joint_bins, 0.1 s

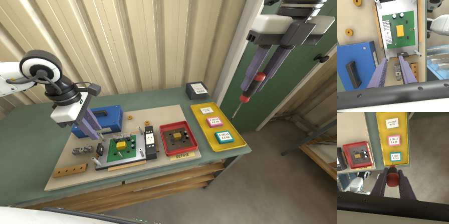R joints 118 35 -93 82 -69 106 -136, 485 -202 309, 0 0 -100, 8 -100 0, 29. L joints 89 75 -81 123 -86 96 -22, 363 327 130, 1 0 -100, -94 -34 -1, 34. Torso joints 376. Base. Head 8 45. Camera 150 12 498, 70 10 -71, 14 -99 0

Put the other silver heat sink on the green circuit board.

128 128 128 128 128 128 128 0 126 144 129 129 128 127 113 67 128 128 128 128 128 128
